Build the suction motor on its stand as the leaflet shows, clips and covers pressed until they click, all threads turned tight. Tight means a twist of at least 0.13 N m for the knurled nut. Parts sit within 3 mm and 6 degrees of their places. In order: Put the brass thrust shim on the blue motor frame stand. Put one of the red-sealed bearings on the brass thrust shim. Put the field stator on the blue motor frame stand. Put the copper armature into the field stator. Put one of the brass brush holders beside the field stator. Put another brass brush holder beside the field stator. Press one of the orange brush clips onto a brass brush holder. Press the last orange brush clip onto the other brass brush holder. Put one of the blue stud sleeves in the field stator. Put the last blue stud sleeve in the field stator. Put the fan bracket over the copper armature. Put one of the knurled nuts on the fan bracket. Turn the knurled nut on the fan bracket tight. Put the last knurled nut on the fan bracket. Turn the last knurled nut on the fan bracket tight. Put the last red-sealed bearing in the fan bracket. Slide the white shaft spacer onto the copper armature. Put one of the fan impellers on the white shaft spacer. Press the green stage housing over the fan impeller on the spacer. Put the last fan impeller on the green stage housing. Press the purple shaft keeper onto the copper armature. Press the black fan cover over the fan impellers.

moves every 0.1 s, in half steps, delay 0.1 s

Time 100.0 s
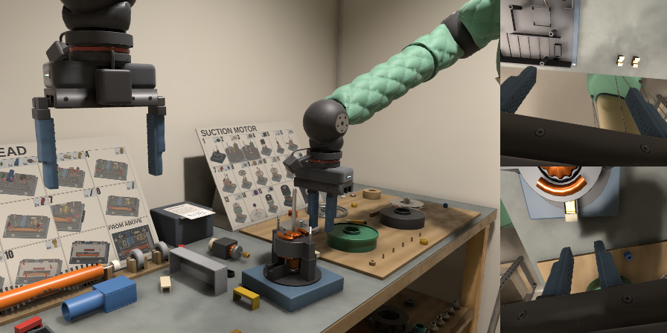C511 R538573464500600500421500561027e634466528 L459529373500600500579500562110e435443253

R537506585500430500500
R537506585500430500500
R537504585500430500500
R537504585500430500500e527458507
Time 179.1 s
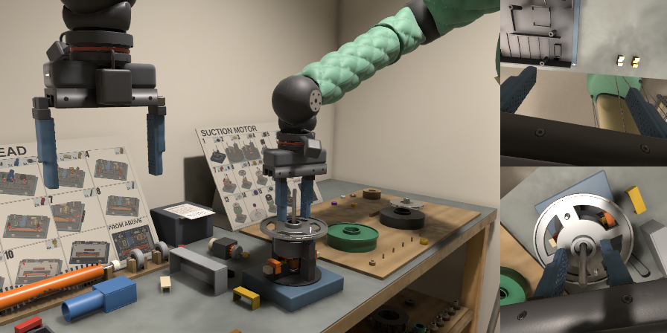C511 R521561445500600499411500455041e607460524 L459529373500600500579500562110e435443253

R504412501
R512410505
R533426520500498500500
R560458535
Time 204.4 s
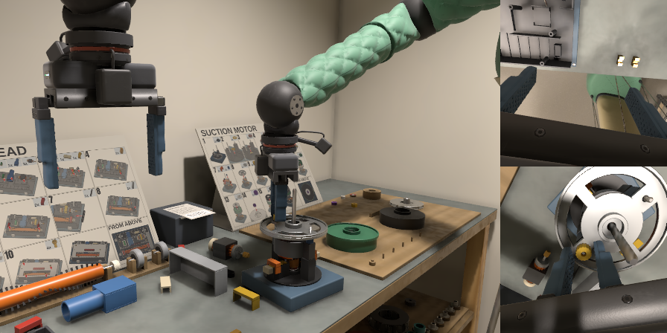C511 R514565453501600500516500401026e605457523 L459529373500600500579500562110e435443252

R504498499500500500474
hold
hold
hold
hold
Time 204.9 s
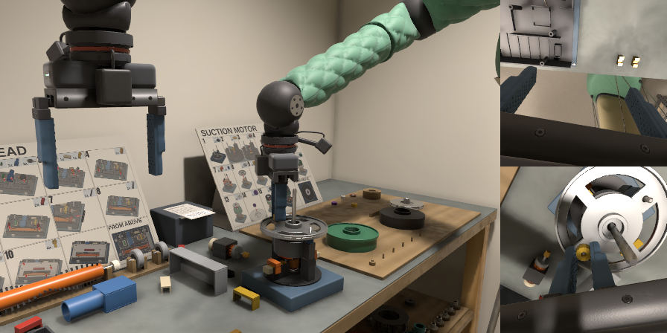C511 R514565453501600501516500401017e605457523 L459529373500600500579500562110e435443253

hold
R504498499500524500500
R504498499500564500500
R504498499500596500500
R504498499500608500500
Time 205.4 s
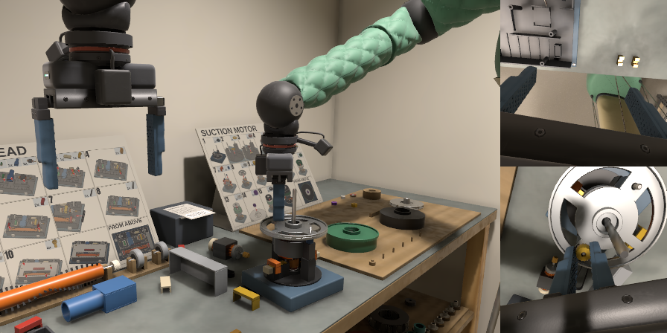C511 R514565453501600500486501401017e606460523 L459529373500600500579500562110e435443252

R504498499500608500500
R502498499501606502500e514544492
R502498499502608501500
R502496499502608499500
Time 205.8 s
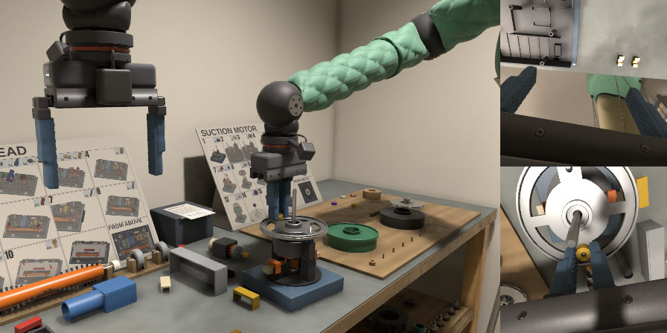C511 R514565453501600500420501439017e611469523 L459529373500600500579500562110e435443252

R502496499500610500500
R504496499500608500500e517546487
R504496501500606500500
R504496501500608500500
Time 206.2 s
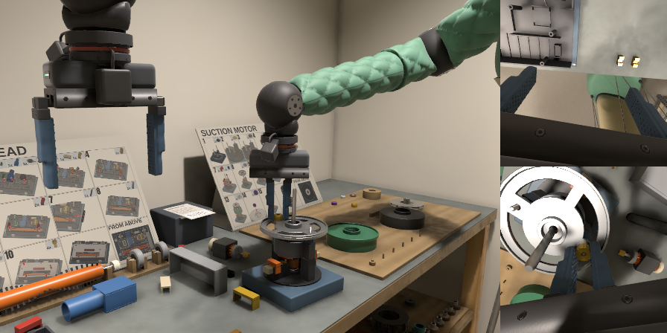C511 R514565453501600500401501514017e616479521 L459529373500600500579500562110e435443252

R504496501502608499500
R504496501502608499500e511548482
R504496499502610501500
R504496499502608501500
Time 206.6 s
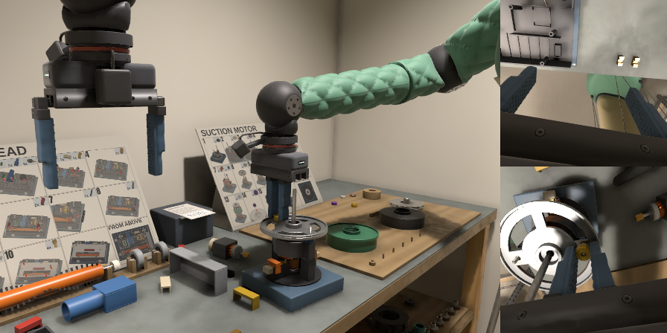C511 R514565453501600500439501579017e621489517 L459529372500600500579500562110e435443252

R504496499500610500500e512550476
R504496499500608500500
R504496499500608500500
R504496499500606500500
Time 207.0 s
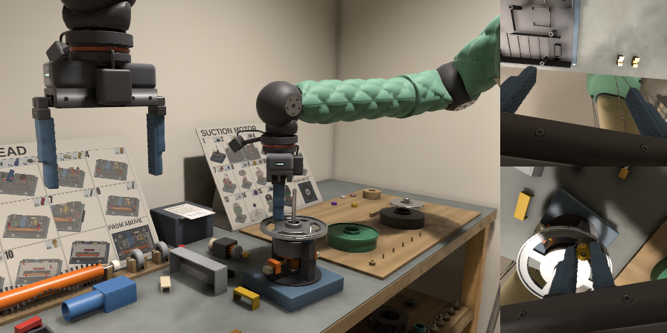C511 R514565453501600500514500599017e625500513 L459529373500600500579500562110e435443252

R504496499500608500500e509550468
R504496499502610499500
R504496499502608499500
R504496499502608501500e507556458
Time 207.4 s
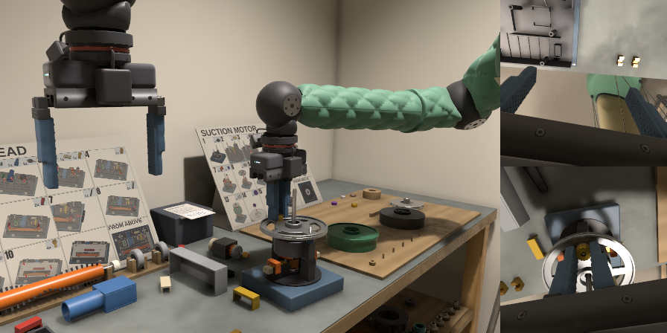C511 R514565453501600500580499559017e629510506 L459529372500600500579500562110e435443253

R504496499501606502500
R504496499500606500500e504554455
R504496499500606500500
R504496499500606500500
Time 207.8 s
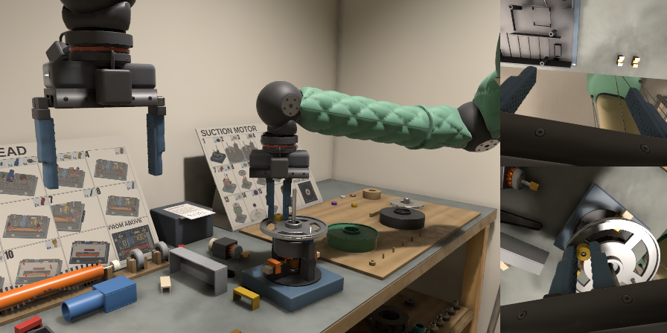C511 R514565453501600500599499486017e632522497 L459529372500600500579500562110e435443253

R504496499500584500510e497544455
R504496499500542500509
hold
R502498499
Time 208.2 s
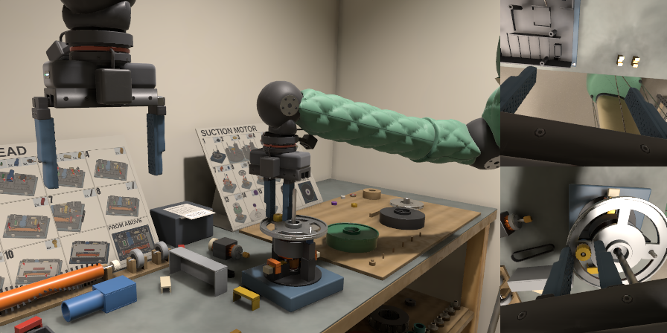C511 R514565453501600500581499441027e634531489 L459529372500600500579500562110e435443253

R500492500500490500500
R500478500500476500500
R502476499500448500500
R504486499500416500500e484450546
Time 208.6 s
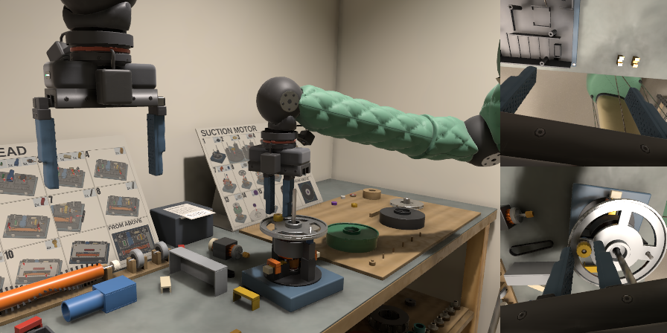C511 R514562453501600500587499451026e633530490 L459529373500600500579500562110e435443253

R504494499500394500500e483438555
R502496501498388501500
R502498499498388501500
R504496499498388501500e477440544
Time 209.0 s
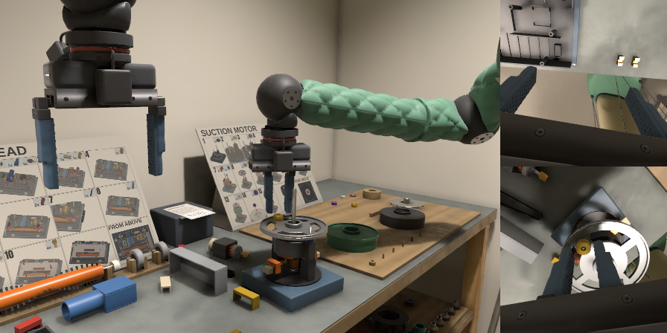C511 R514562453501600500597499525026e630519500 L459529373500600500579500562110e435443253

R504496499498388501500
R502496499498386501500
R502498499499386498500e474444533
R502496501499386498500
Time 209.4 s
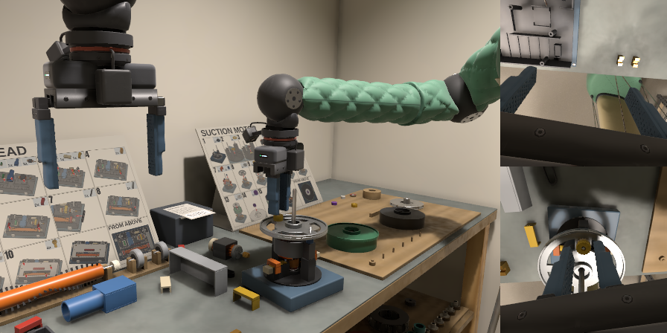C511 R514562453500600500548500588026e627507509 L459529373500600500579500562110e435443253

R502496501498388501500
R504496499498388501500e476446526
R504496499500390500500
R502496499500388500500
